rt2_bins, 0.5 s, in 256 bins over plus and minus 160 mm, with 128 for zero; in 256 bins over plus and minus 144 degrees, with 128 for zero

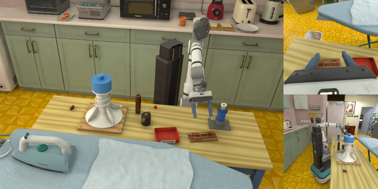R 355 -271 168, 59 -37 -72, -52 -85 0, 75. Base. Camera 951 -1227 1028, -62 55 -57, 65 76 2

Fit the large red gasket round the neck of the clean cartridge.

0 128 128 121 128 128 128 82 128 128 128
